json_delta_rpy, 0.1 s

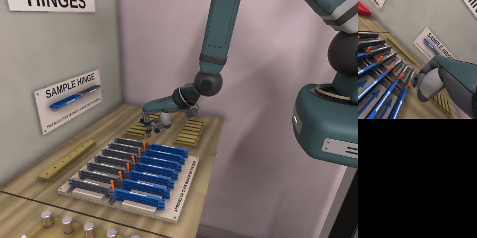R 533 86 74, 24 4 -97, 96 14 24, 0, tips 22 44 80, 17 47 124, 6 43 75. Base. Camera 215 647 414, 34 -85 -41, -92 -39 4

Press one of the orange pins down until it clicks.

{"arm": {"position": {"x": -0.1, "y": -1.2, "z": -2.1}, "thumb": {"thumb_x": -1.4, "thumb_y": -0.6, "thumb_z": -0.3}}}
